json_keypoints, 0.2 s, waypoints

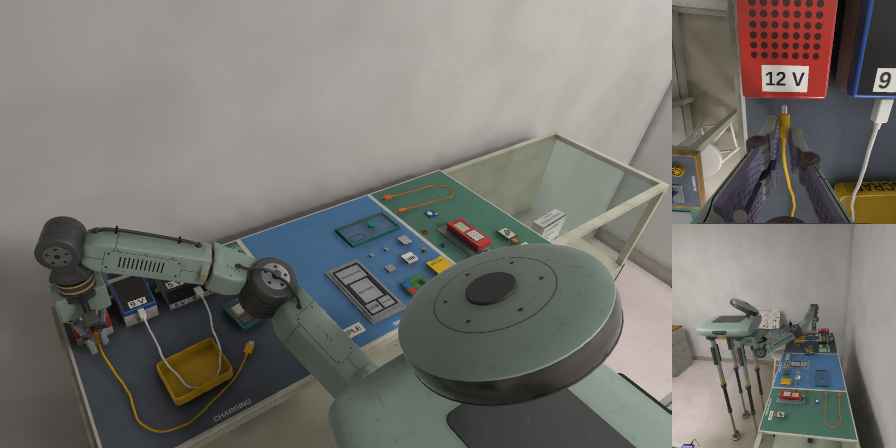R 694 393 53, 0 0 -100, 3 -100 0, 9. Base. Camera -51 387 833, 64 -48 -61, -56 -83 7
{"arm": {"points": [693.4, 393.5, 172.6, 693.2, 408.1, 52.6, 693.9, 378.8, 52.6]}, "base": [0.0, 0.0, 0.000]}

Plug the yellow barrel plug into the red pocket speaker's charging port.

{"arm": {"points": [697.5, 394.4, 173.7, 697.3, 404.4, 53.7, 698.0, 384.4, 53.7]}, "base": [0.2, 0.0, 0.000]}
